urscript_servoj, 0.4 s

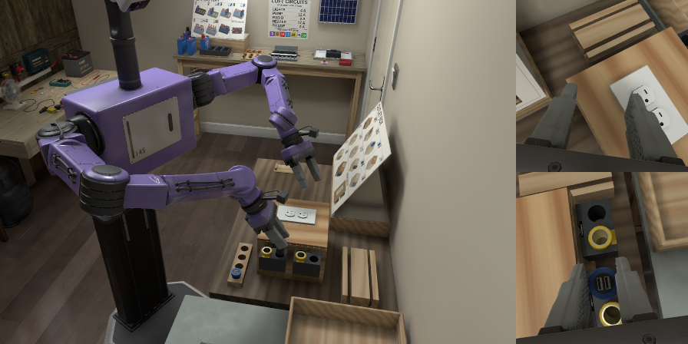R joints 96 19 71 97 45 61 48, 559 46 182, 49 27 -83, 45 -89 -2, 29. L joints 110 83 61 131 41 60 32, 508 277 233, 63 -13 -77, -21 -98 0, 49. Torso joints 820. Base. Camera 1010 -668 934, -51 68 -54, 80 60 1
servoj([1.6724, 0.3260, 1.2372, 1.6853, 0.7937, 1.0719, 0.8447]) # right
rq_move(176) # right
servoj([1.9268, 1.4456, 1.0605, 2.2859, 0.7178, 1.0426, 0.5591]) # left
rq_move(121) # left
set_torso([0.820])
set_base([0.000, 0.000, 0.0000])

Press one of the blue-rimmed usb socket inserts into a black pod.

servoj([1.6449, 0.3168, 1.2238, 1.6720, 0.7638, 1.0550, 0.8696]) # right
rq_move(202) # right
servoj([1.9269, 1.4464, 1.0604, 2.2867, 0.7174, 1.0427, 0.5592]) # left
